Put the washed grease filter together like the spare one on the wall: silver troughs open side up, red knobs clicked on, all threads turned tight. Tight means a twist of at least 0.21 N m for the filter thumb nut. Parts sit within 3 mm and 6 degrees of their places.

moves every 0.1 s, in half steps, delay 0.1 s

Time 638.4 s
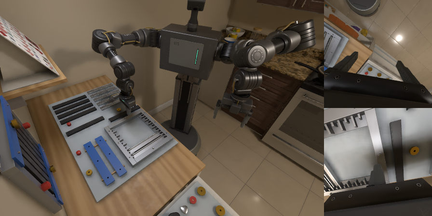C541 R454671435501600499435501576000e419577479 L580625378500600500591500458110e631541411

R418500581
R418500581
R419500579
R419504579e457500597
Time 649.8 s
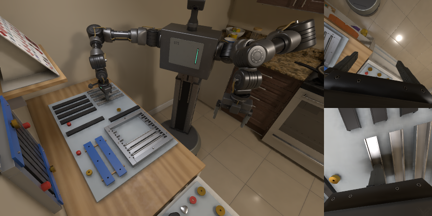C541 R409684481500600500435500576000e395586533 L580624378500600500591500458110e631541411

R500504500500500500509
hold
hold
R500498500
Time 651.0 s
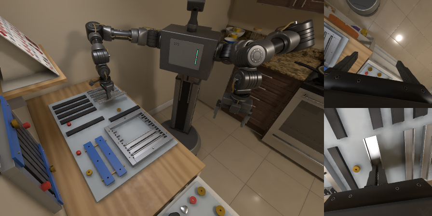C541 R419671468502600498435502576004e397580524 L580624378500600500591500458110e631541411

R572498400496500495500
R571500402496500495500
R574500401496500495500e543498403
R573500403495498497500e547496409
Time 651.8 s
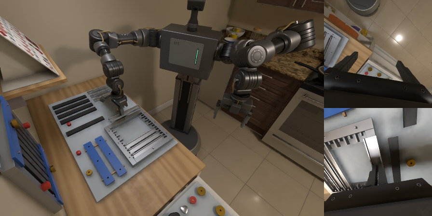C541 R448670428507599493435510575004e414580485 L580625378500600500591500458110e631541411

R573502403493500496500
R571504402493500496500
R562514415
R552522428496500498500
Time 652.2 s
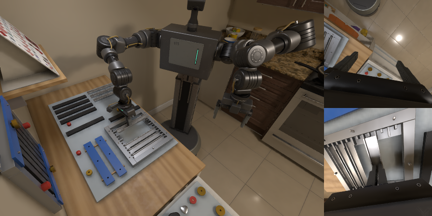C541 R463671408510599489435515575004e429582470 L580624378500600500591500458110e631541411

R534530455496500498500
R514532478
R500522496
hold
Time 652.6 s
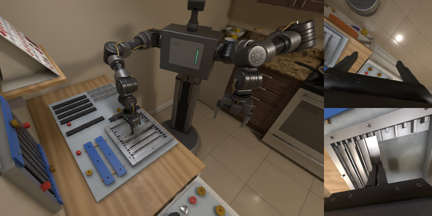C541 R469677400511599488436516575004e439587462 L580625378500600500591500458110e631541411

hold
hold
hold
R500500500
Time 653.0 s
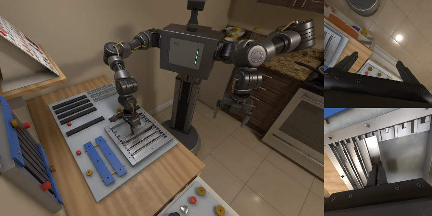C541 R469677400511599488436516575004e439588462 L580624378500600500591500458110e631541411

hold
R502506501500502500500e499496497
R501510503
R500510504500502500500
R498506504
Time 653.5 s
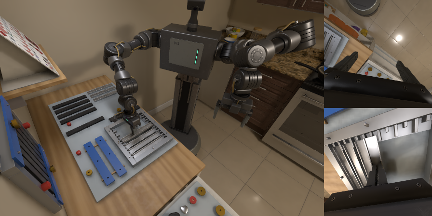C541 R469679400511599487436516575004e439588462 L580624378500600500591500458110e631541411

R496508503504500502500
R499512502508500507500
R500516500514500512500
R502516501517500514500
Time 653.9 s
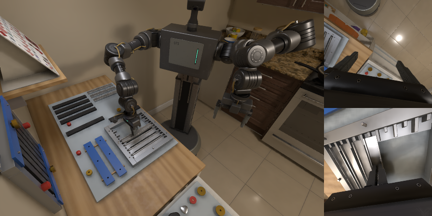C541 R468680400509599490436514576004e441589461 L580624378500600500591500458110e631541411

R500514500514500512500
R503510499510500507500
R500504500504500505500
hold
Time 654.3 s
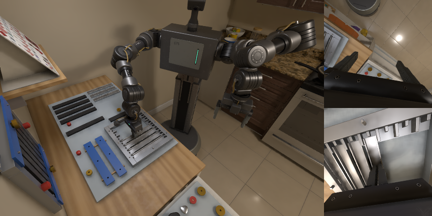C541 R469683400501600499436501577004e451590455 L580625378500600500591500458110e631541411

hold
R499502502500500500495
hold
hold
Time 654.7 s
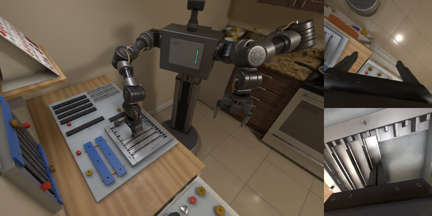C541 R469684400500600500436500577000e452590455 L580624378500600500591500458110e631541411

hold
R500496500
R500482500
R499464502
R492452511
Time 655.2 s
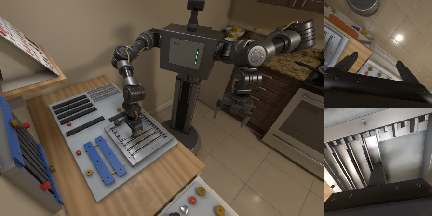C541 R469682400500600500436500576000e452590455 L580625378500600500591500458110e631541411

R481450526
R461460552
R445470572
R435484586
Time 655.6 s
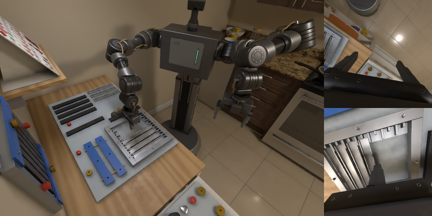C541 R463673408500600500436500577000e444583459 L580625378500600500591500458110e631541411

R433492591
R433500591e413486576
R433500591
R434500589
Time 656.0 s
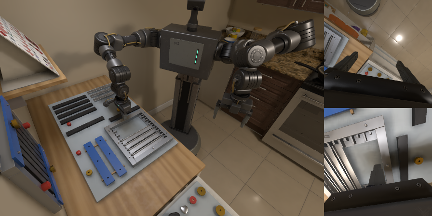C541 R450671426500600499436500577000e425580474 L580625378500600500591500458110e631541411

R433500591
R432500593
R432500593
R433500591
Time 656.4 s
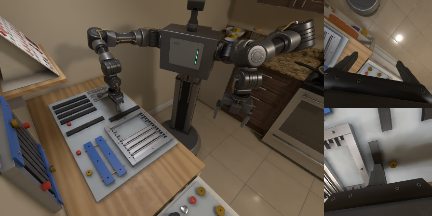C541 R436671444500600500436500577000e410579491 L580624378500600500591500458110e631541411

R433500591
R433498591500498500500e462496600
R433500591
R433500591
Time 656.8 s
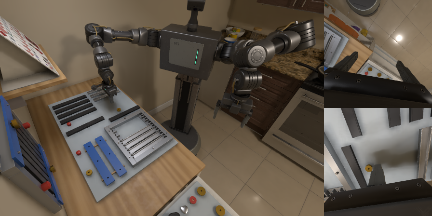C541 R422671462500600499435501576000e400579511 L580625378500600500591500458110e631541411

R432500593
R433502591
R436506588502500501500
R444516579
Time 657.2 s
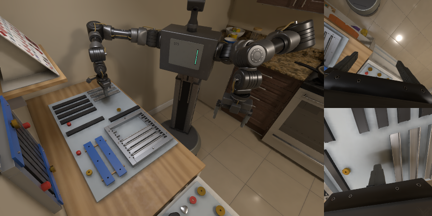C541 R408672481500600499435501576000e395581533 L580624378500600500591500458110e631541411

R453522561e499512561
R470530538
R486530517
R497522505
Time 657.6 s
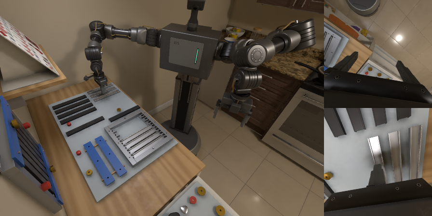C541 R400676492500600500435500576000e395584547 L580624378500600500591500458110e631541411

hold
hold
hold
hold
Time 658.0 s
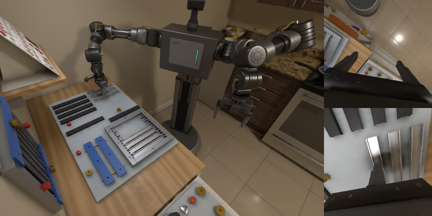C541 R400678492500600500435500576000e395585547 L580625378500600500591500458110e631541411

R500510500
R500522500
R500528500
R500524500
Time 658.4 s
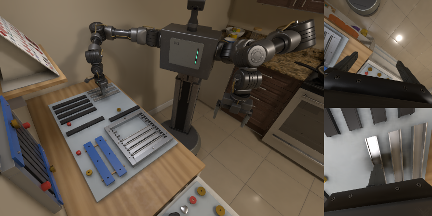C541 R400681492500600500435500576000e394586547 L580624378500600500591500458110e631541411

R500518500
R500510500500500500510
R500504500500500500509
hold
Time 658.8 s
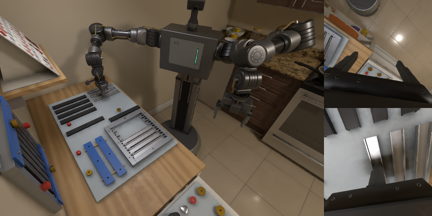C541 R400684492500600500435500576000e394587546 L580624378500600500591500458110e631541411

hold
R500498500
R500482500
R501464498
R508448489
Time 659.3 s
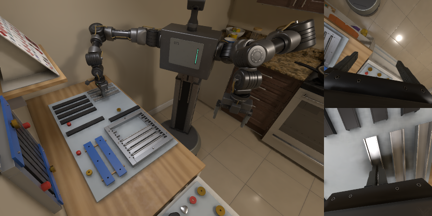C541 R400683492500600500435500576004e394587546 L580624378500600500591500458110e631541411

R521442473498500499500
R539448448
R553462427497500496500
R563480413497500496500e506474413
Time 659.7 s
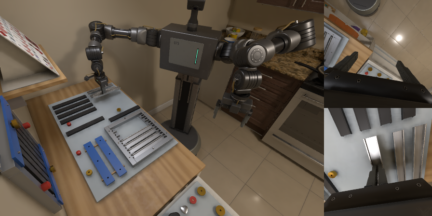C541 R404673487500600499435501576004e395583543 L580624378500600500591500458110e631541411

R568490407496500495500
R568496407
R568498407496500495500
R569500406496500495500
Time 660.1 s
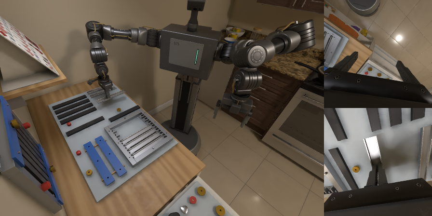C541 R417670469503600497435504576004e397579525 L580624378500600500591500458110e631541411

R568500407496500495500
R569500406495500497500e534496407
R568500407495500497500e539498412
R568498407495500497500e545498413
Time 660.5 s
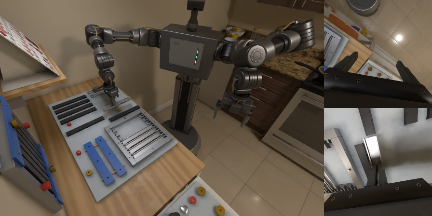C541 R431670450505600494435508576004e403579505 L580624378500600500591500458110e631541411

R569500410496500495500e551502414
R569498406496500495500
R568500407496500495500
R568500407495500497500
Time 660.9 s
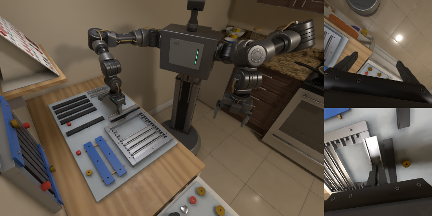C541 R445670431508599492436512576004e413579487 L580624378500600500591500458110e631541411

R565506413495500497500
R559514420
R549524435496500498500
R531532460
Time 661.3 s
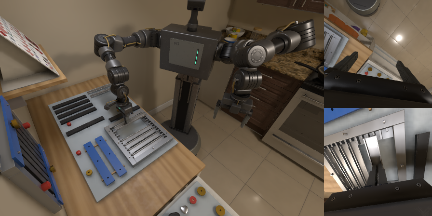C541 R458672413510599489436515575004e426582472 L580625378500600500591500458110e631541411

R512532482
R502520496498500499500
hold
hold
